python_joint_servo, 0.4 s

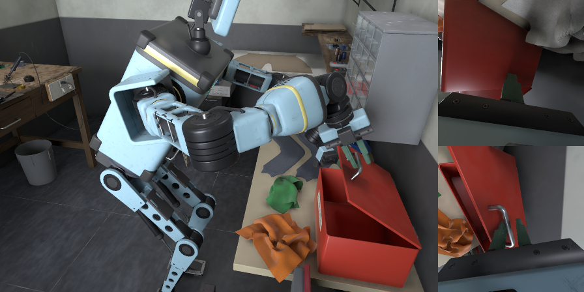R joints 136 52 -92 103 -105 76 -37, 622 -273 253, 54 1 -84, 84 0 54, 21. L joints 104 16 -94 77 9 -5 66, 652 -108 105, 50 -83 -24, 85 52 0, 0. Torso joints 340. Base. Camera 430 -1013 672, -19 85 -49, 97 22 0
right.servo_j([2.366, 0.906, -1.601, 1.795, -1.825, 1.330, -0.653])
right.gripper.move(0.021)
left.servo_j([1.811, 0.286, -1.638, 1.351, 0.165, -0.085, 1.157])
left.gripper.move(0.000)
torso.move(0.340)
base.move(0.000, 0.000, 0.000)

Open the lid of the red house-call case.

right.servo_j([2.363, 0.929, -1.596, 1.788, -1.820, 1.325, -0.683])
left.servo_j([1.810, 0.245, -1.637, 1.321, 0.169, -0.095, 1.155])
